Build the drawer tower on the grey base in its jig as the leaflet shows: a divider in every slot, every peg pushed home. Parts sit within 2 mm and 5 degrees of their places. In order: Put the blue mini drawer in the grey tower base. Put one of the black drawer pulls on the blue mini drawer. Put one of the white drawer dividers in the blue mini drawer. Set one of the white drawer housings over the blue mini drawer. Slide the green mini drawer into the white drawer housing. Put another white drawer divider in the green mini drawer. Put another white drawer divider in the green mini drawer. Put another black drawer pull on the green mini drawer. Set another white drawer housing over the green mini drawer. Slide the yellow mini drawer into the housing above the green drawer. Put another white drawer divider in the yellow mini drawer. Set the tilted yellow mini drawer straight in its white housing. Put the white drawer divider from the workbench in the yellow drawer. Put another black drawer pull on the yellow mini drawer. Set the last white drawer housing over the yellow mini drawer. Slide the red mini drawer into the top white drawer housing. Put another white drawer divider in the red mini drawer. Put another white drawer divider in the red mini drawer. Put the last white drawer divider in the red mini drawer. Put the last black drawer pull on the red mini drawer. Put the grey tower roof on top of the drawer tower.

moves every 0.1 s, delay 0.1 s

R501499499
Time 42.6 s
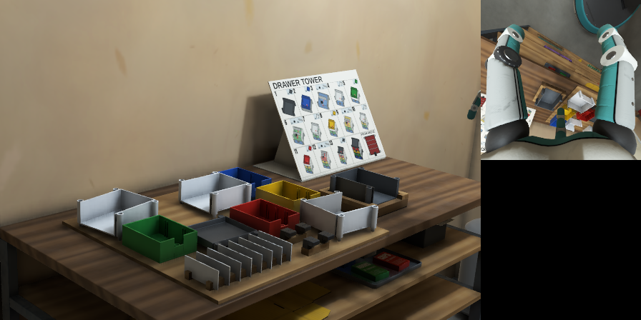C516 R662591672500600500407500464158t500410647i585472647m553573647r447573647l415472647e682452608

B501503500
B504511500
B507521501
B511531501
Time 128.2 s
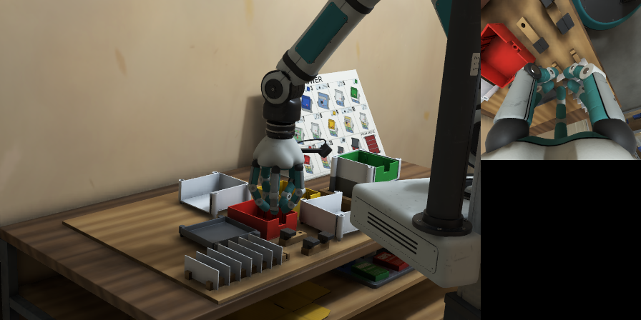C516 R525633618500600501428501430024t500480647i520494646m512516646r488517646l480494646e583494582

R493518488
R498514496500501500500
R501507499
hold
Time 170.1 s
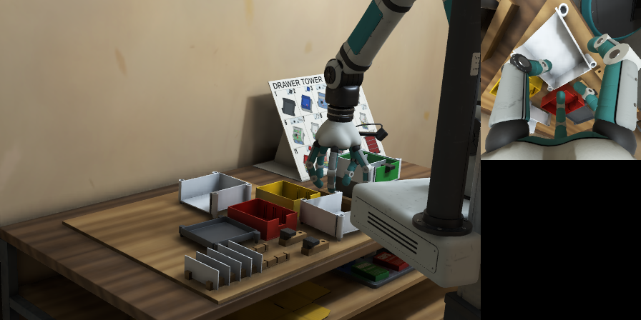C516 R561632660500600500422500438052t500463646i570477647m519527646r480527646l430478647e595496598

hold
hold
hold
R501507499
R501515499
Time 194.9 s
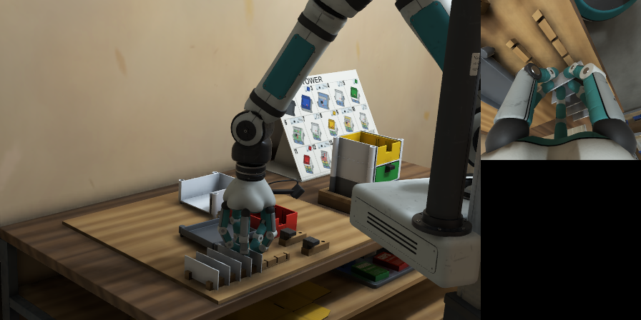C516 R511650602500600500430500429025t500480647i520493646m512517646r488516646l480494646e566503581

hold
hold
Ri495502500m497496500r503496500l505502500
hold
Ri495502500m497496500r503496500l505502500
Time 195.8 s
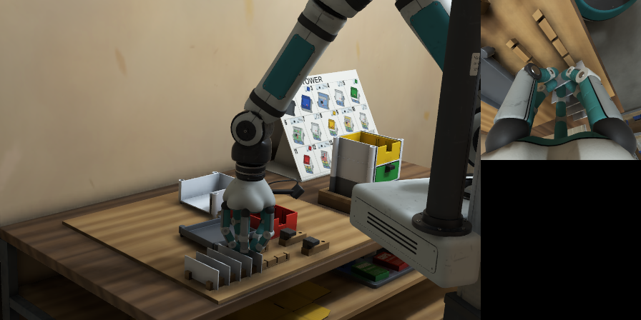C516 R511650602500600500430500429017t500480647i514495647m509512647r492512647l486495647e566503581

Ri494503498m497496499r503494498l506503498
Ri493505497m496495499r504493497l506505497
Ri495506496m496494498l504505497
Ri498506497r503494497l500506498
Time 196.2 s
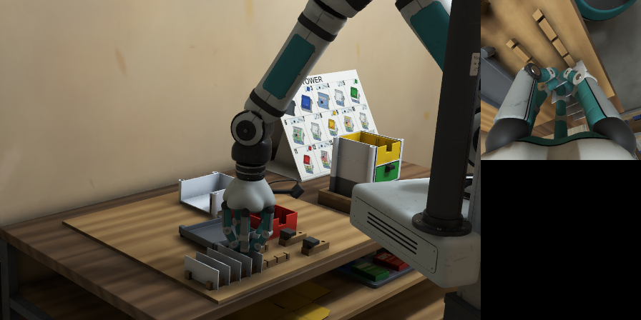C516 R511649602500600500430500429014t500480647i510495647m507510648r493510648l489495648e566503581

hold
hold
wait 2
R502500500
hold
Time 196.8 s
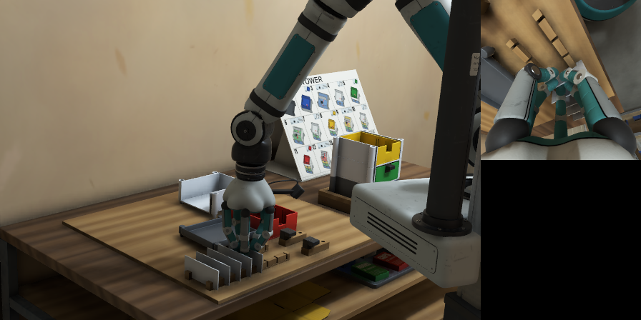C516 R511650602500600500430500429013t500480647i510495647m507510649r493510649l488495647e566503581

hold
R501490500
R501478500
R502465500
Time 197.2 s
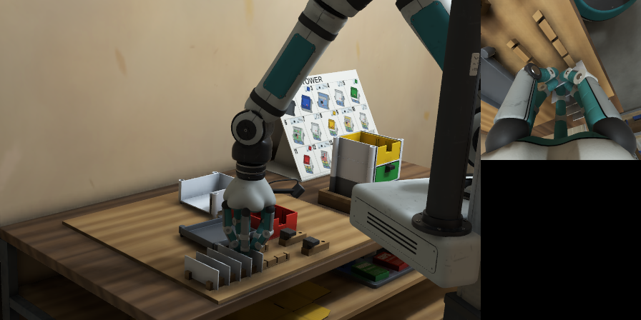C516 R511648602500600500430500429013t500480647i510495647m507510649r493510649l488495647e567502580

R502455501500501501500
R505451505500506501500
R510454512500511501500
R518465524500514501500
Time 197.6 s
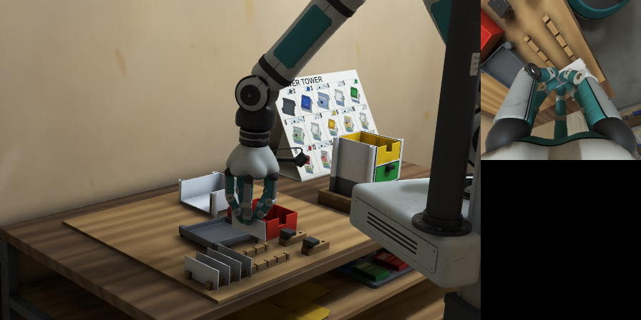C516 R512630603499600500427500432013t500480647i510495646m507510649r493510649l488495647e579495576

R525476534500516501500
R529483539500517502500
R530486540500516502500
R530487540500516501500
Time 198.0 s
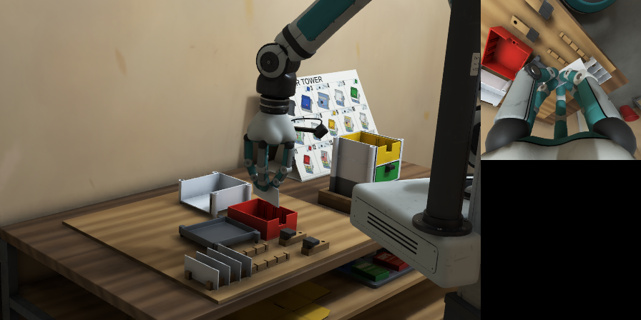C516 R522618617496600500413497451013t500480647i510495646m507510649r493510649l488495647e592490576

R529487540501517501500
R529487541501517501500
R530487540501516501500
R530487540502516501500
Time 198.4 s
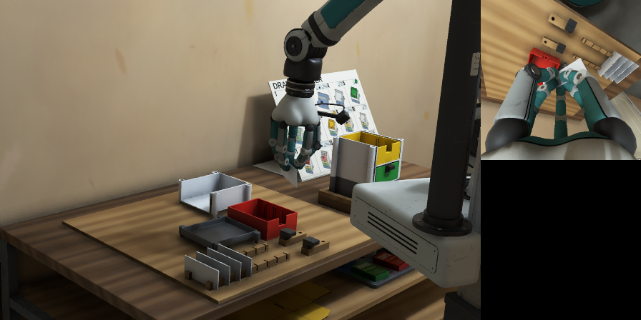C516 R535612636494600501403495475013t500480647i510495646m507510649r493510649l488495647e598489578

R530487540502517501500
R530487540502517501500
R530487540502516501500
R529487540502516501500
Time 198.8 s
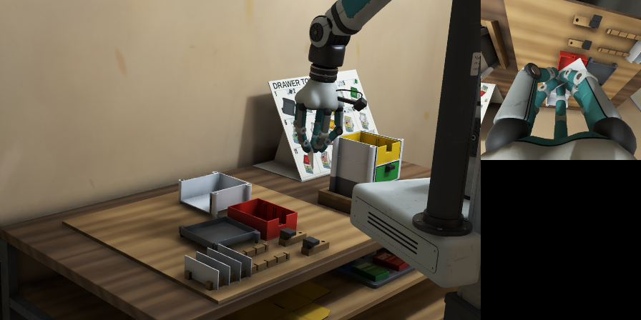C516 R547607654493600505400493500013t500480647i510495646m507510649r493510649l488495647e601489581

R529488540502516501500
R530490540502517501500
R531490540502517501500
R531492540502516501500
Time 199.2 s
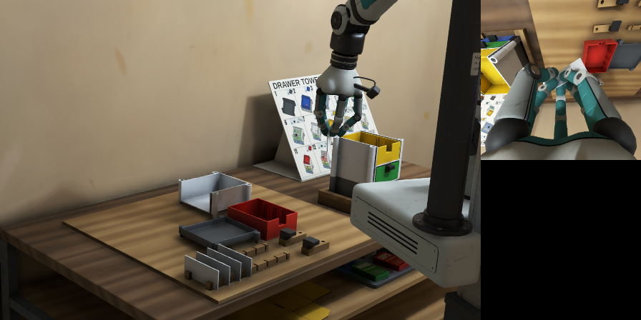C516 R560602673492599509404490525013t500480647i510495646m507510649r493510649l488495647e603490586

R530494540502516500500
R530495540502517500500
R530496541502517501500
R530498540503516500500
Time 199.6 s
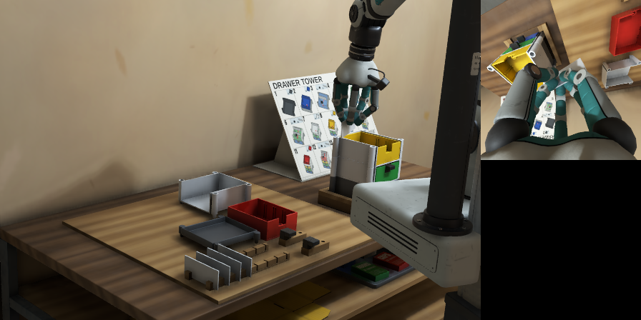C516 R573599691494599513414489549013t500480647i510495646m507510649r493510649l488495647e604493595

R529501539503515500500
R525506533502511500500
R519511525501507500500
R511513514
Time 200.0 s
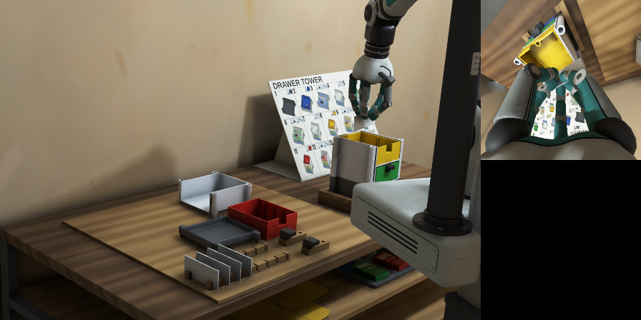C516 R585600709497599516426487566013t500480647i510495646m507510649r493510649l488495647e606499606

R505512504
R502506500
hold
hold
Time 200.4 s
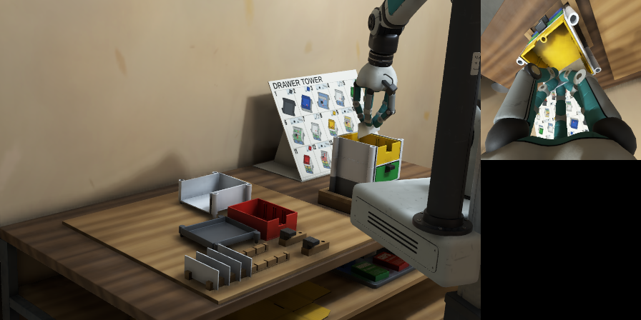C516 R588605713497599517428486568013t500480647i510495646m507510649r493510649l488495647e606501611

hold
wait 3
R500499498
hold
hold
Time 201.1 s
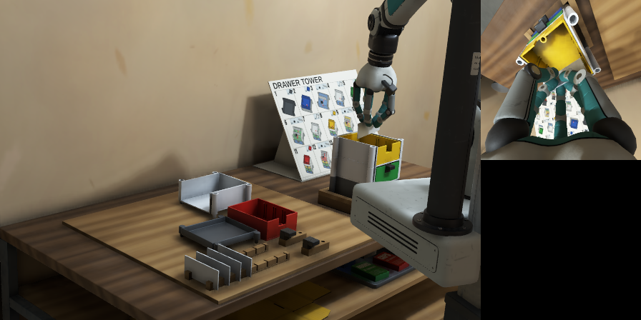C516 R588605712497599517428486568013t500480647i510495646m507510649r493510649l488495647e606501610

hold
R501500500
R500502500
R500504500
R500505499
R501505499
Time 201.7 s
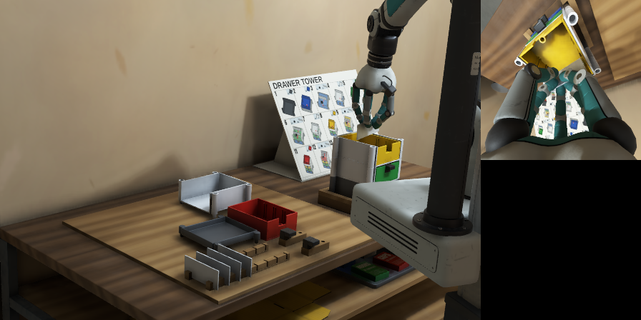C516 R588606713497599517428486568013t500480647i510495646m507510649r493510649l488495647e606502611

R499502498
R498500497
R500501498498500502500
R502503500496500504500
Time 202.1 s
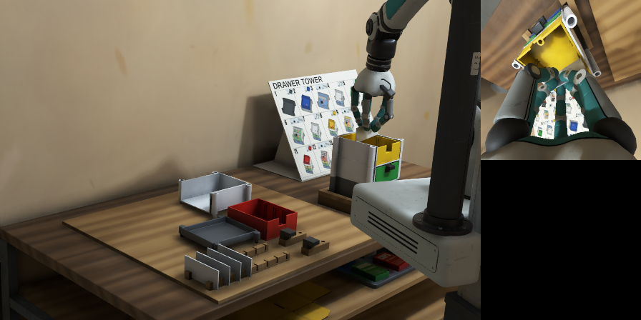C516 R587608712497599517428486568013t500480647i510495646m507510649r493510649l488495647e606502611

R503504502496500505500
R503503502496500504500
R503503501497500503500
R502504500
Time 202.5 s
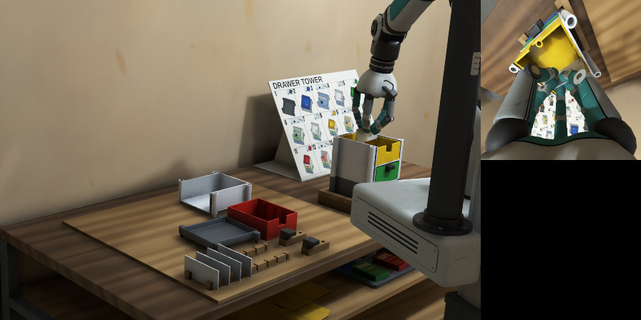C516 R588610713491599511429486569013t500480647i510495646m507510649r493510649l488495647e607504615

R502505499
R502505499
R501505499
R501505499
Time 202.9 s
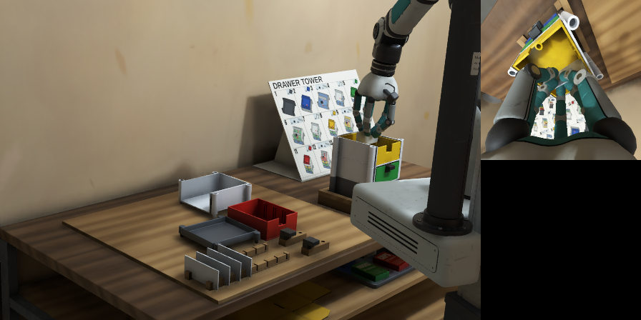C516 R588612713490599509429486569013t500480647i510495646m507510649r493510649l488495647e607505616

R501504499
R501504499
R501504499
R501505499
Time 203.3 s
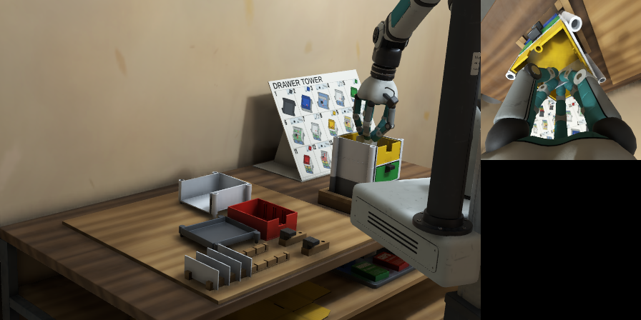C516 R588615713490599509429486569013t500480647i510496646m507510649r493510649l488495647e607506617

R501505499
R501505499
R501505499
R501505499
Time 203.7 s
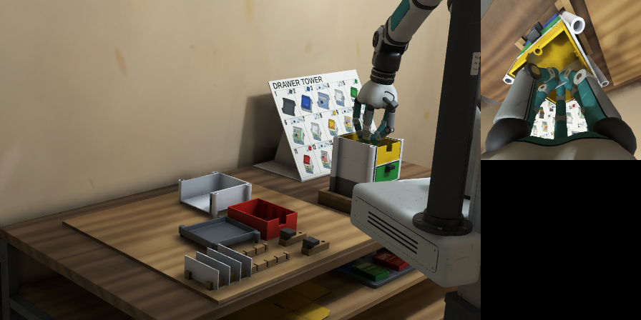C516 R589617713490599510429486569013t500480647i510496646m507510649r493510649l488495647e607506618

R501504499
R500502499
R500501499
hold
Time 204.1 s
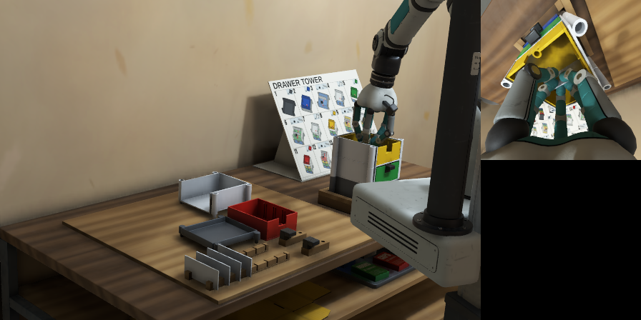C516 R589619713490599510429486569013t500480647i510496646m507510649r493510649l489495647e607507618

hold
Ri501500500m498496498r502496498l500501500
Ri501500500m500499500r500499500l500501500
Rm500501500r500501500l499500500
R501499499t500499500m500501500r499501500
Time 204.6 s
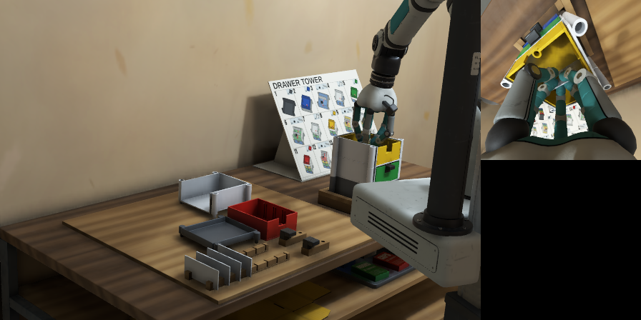C516 R588619713490599510429486569014t500480647i511495646m507510649r492510649l489495647e607507619

R501490499t500498500i501500500m501501499l498500500
R500478498t500498500i502500500r499501499l498500500
R495466491500495500500t500496500i505499500m503503499r498503499l495499500
R489462483499489499500i506499500m503504500r497504499l495499500
